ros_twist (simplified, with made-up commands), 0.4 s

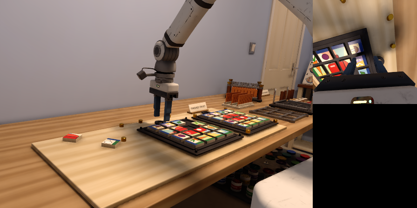R 656 -17 65, 1 0 -100, 100 -4 1, 52. Base. Camera -15 506 292, 79 -58 -21, -58 -81 6

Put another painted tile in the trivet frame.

twist: {linear: {x: 0.039, y: 0.286, z: 0.003}, angular: {x: -0.01, y: 0.01, z: -0.69}}
gripper: {position: 0.052}
cmd_vel: {linear: {x: 0.000, y: 0.000}, angular: {z: 0.000}}
